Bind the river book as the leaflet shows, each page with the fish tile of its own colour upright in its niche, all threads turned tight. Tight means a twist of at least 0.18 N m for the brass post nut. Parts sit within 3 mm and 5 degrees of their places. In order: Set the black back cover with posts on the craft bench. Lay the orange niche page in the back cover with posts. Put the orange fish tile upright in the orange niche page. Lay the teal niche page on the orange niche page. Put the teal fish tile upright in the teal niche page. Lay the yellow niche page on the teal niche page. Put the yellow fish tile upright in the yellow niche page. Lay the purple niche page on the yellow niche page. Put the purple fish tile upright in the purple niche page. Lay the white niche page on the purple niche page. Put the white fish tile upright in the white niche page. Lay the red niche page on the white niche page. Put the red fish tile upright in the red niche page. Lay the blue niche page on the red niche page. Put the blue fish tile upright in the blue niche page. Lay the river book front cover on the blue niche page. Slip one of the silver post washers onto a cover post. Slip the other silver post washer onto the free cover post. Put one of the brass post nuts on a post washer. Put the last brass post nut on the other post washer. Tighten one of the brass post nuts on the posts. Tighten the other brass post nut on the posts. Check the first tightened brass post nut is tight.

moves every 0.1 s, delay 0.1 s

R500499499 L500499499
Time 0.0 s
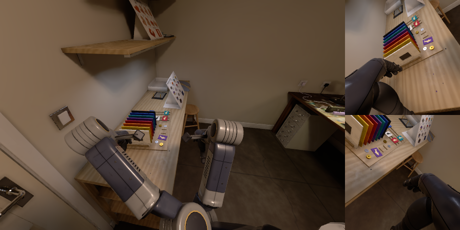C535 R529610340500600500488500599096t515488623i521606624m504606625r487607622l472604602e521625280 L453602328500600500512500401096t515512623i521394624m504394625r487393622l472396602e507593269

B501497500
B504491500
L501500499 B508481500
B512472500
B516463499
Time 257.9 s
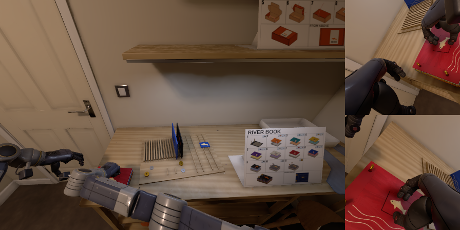C535 R423654329499600500509500600029t515526624i524569625m506572625r490543556l478542551e498605279 L378638332500600500439500421063t515492625i523414626m506414625r490460566l478461560e382601241

R501499500500500500500t500495500i500505500m500502500r500496506l501497505
Rt500492501i500506501m500504501r500498505l500498504
Ri500506501r500499503l500499503
Rr500500502l500500502
R502500499i500503500r500500502
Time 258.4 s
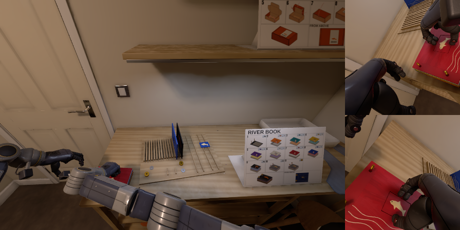C535 R423654329499600500509501600040t515519625i524574626m506574625r490541562l478539556e497605279 L378638332500600500439500421063t515492625i523414626m506414625r490460566l478461560e381601241

Rm500502500r500500502l500500502
R502495500m500502500r500500502
R502484500i500499500r500500502l500500502
R501481499r500500502
R501489499m500499500l501500501
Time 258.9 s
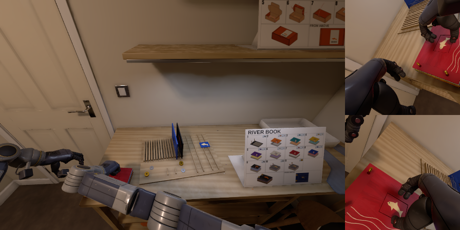C535 R423649329499600500509501600043t515518625i524576625m506576625r490540565l478539559e497604280 L378638332500600500439500421063t515492625i523414626m506414625r490460566l478461560e382601241

hold
hold
hold
Re500495505
Re502493510
Re502492511
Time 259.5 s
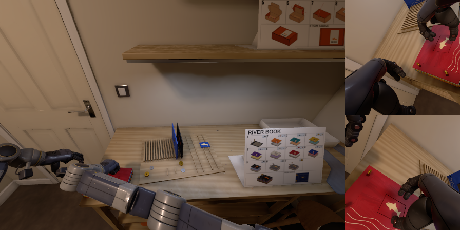C535 R423648329499600500509500600042t515518625i524575625m506575625r490541566l479539560e498603282 L378638332500600500439500421063t515492625i523414626m506414625r490460566l478461560e382601241

Re501491510
Re501490510
Re501490510
Re501491509
hold
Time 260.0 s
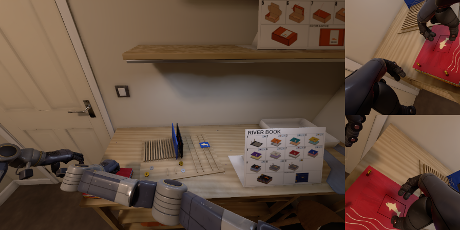C535 R423649329499600500509500600042t515518625i524575625m506575625r490541566l479539560e499599288 L378638332500600500439500421063t515492625i523414626m506414625r490460566l478461560e382601241

hold
R504498499t500502500i500499500m500499500 L504497500500501500500t500501500m500501500
R518494499500501502500t500506500i500495500m500495500 L519491506501504501500t500493500i500508500m500509500
R535489500500502504500i500495500 L535485512502506502500t500490500i500511500m500512500
R544485502500503505500t500505500i500495500m500495500 L544481516503507502500i500511500m500512500e500496512
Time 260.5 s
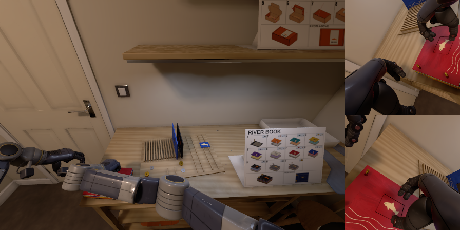C535 R428647329497600500510501600036t515521625i524573626m506572625r490541566l479539560e508605293 L384636334500600501436501423056t515489625i523418626m506419626r490460566l478461560e382601244

R546484502500503505500t500504499m500498499 L547480517503507502500t500490500i500512500m500512500e499493515
R545485501500503505500t500502500m500498500 L547480516503508502500t500490500i500513500m500512500e501494519
R545485501501503505500 L546481515503508502500t500489500i500513500m500513500e503494522
R545484501501503505500 L545481516504507501500t500488500i500507500m500506500e503493523
R546484501500503505500e536515501 L547483517504508501500t500492499i500506499m500505499e505492526
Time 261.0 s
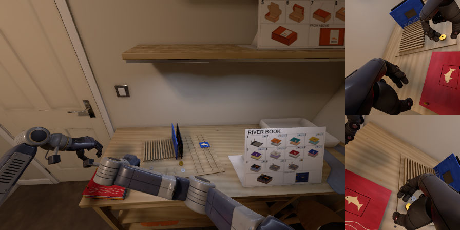C535 R452638330487599501515501599029t515525625i524569625m506569625r490541566l479539560e530617296 L408626344496600507426502433021t515474625i523437626m506438626r490460566l478461560e382597253

R546485501500503505500e534513499 L549485517503508502500i500504499m500503499r500500499e507492529
R545485502500503505500 L549488517503508502500t500498500m500502500e510493530
R545485502500503505500 L549493517504508502500t500496499m500501500e512495529
R545484501500503505500 L548496517504508502500t501489497i499504499m500504498r500500498l501499498e514495529
R545484501501503504500 L549498517504508502500t500498499i500499500m500501499r500500501l501500500e517496530
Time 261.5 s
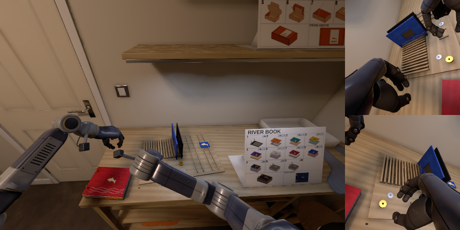C535 R475630332476597503521502598028t515525625i524569625m506568625r490541566l479539560e548624293 L434620355494599514416503446009t515465624i523442625m506441625r490460566l478461560e387593270

R545484501501503505500 L549500518504508502500t501495498i500502499m500503499r500500499l501500499e520496531
R545485501500503505500 L549500518504508502500t501492498i500504499m500504499r500500497l500500497e522495530
R545485501500503505500 L550499517504509501500t501489496i499506498m500506498r500500497l501500497e525494530
R544485501500503505500 L550500517504509502500m500504498r500500497e527492530
R544485501500503505500 L549500517504508502500t499509503i501496501m500495502r500500502l500500502
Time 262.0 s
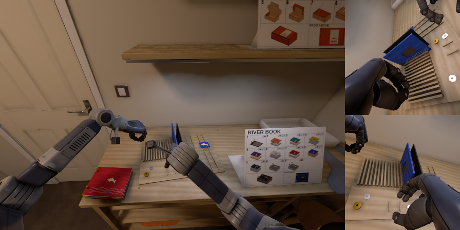C535 R499621333467594505526504596028t515525625i524569625m506568625r490541566l479539560e561629284 L461620365493597522408503460000t516455621i523446624m506447623r490460562l479461556e400589286

R544485501501503505500 L548499517504508502500i501496502l500500503
R544485501501503505500 L548500517504508501500r500499503
R544485501500503505500 L549501517504508501500r500500502
R544485501500503505500 L549502517504508502500l500500501e541489523
R544485501501503505500 L548505518504508502500
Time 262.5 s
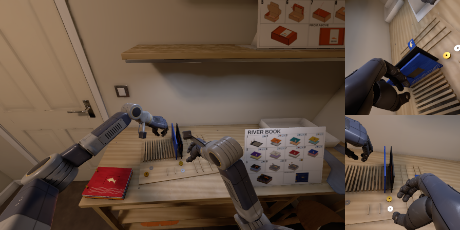C535 R523613334458590508531506595028t515525625i524569625m506568625r490541566l479539560e568632277 L488620376494596529403501475008t515464624i524442626m506442625r490459566l479461559e420585300

R542485501501503505500 L545510516504508502500
R528489500 L529508510503505501500
L510503503
R499499499500500500500
hold
